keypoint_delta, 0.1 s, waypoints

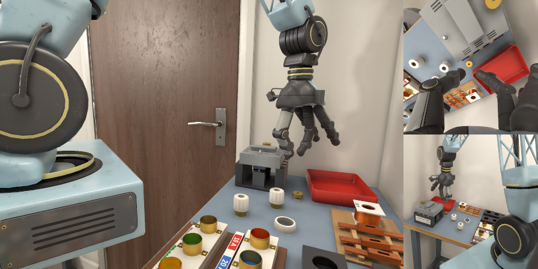R 249 135 574, 2 100 1, 88 -2 47, 21, tips 0 -24 175, 30 124 157, 0 21 177, -30 124 157. Camera 264, 0 17 99, 100 0 0

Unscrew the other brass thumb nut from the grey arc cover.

R497490507510499509491499489t500507498i500495504m500489496r500495504
